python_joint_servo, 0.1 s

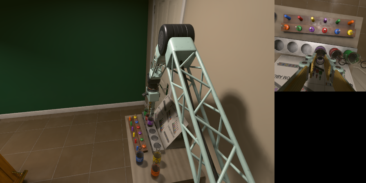R joints 5 56 84 0 41 85, 925 -72 198, -1 0 -100, 100 0 -1, 27. Torso joints 314. Base. Camera 69 195 967, 84 -14 -52, -16 -99 0
arm.servo_j([0.080, 0.981, 1.460, -0.001, 0.715, 1.489])
arm.gripper.move(0.027)
torso.move(0.314)
base.move(0.000, 0.000, 0.000)

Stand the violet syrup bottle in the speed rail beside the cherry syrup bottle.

arm.servo_j([0.080, 0.997, 1.466, 0.000, 0.689, 1.489])
arm.gripper.move(0.001)
